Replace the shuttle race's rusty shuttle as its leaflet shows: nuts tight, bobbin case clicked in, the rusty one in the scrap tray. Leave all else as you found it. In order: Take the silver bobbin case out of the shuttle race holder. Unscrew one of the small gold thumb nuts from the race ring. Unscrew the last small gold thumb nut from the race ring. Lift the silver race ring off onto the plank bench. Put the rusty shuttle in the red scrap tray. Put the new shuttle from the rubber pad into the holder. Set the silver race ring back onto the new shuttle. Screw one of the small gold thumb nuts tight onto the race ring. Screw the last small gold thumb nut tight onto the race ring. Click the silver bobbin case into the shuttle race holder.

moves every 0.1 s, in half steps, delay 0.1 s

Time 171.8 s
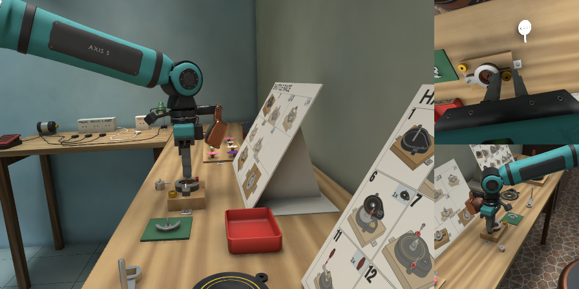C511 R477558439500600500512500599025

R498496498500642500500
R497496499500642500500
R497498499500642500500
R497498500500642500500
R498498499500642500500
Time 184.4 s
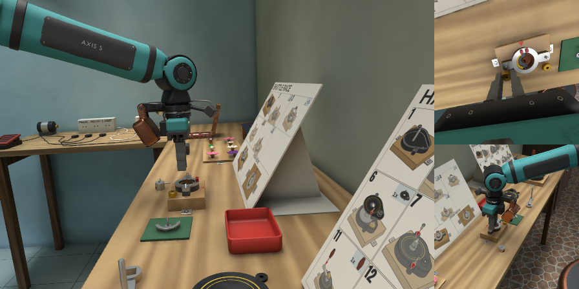C511 R472555440500600500503500400018

R478528503500496500500
R488522500
hold
hold
R498498500
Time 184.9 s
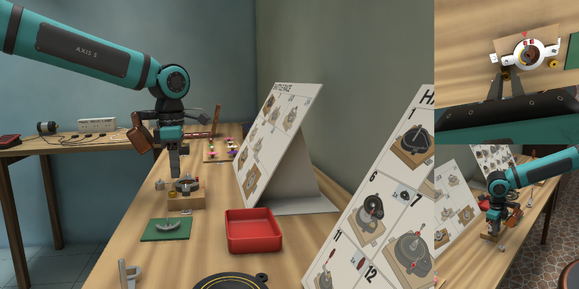C511 R469560441500600500504500400018

hold
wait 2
R498506498
R498514498
R498518498
R498516498500500500511
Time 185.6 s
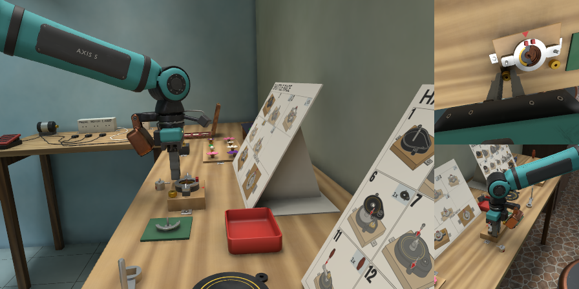C511 R469562441500600500504500400018

R498510498
hold
hold
R498498500
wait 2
R498480498
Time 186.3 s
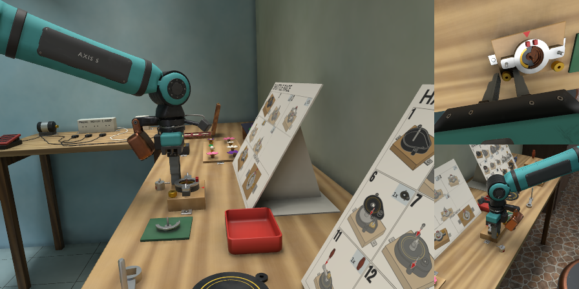C511 R469563441500600500504500400029

R498464498500506500500
R500454496502532506500
R504456494502564512500
R510466490506592520500
R515474486508610523496
